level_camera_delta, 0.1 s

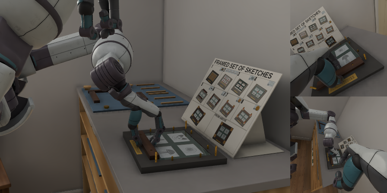R -96 44 681, 0 100 0, 38 0 93, 16, tips 24 32 133, 26 84 135, 8 55 93. L 4 387 965, 0 100 0, -97 0 -25, 26, tips 22 -36 153, 30 -81 155, 6 -82 154. Base. Camera 427, 0 24 97, 100 0 0

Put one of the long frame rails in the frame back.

R500500500500500500501t500500500m500500500 L500500500500500500504t500503500i500498500m500498500 B500500500
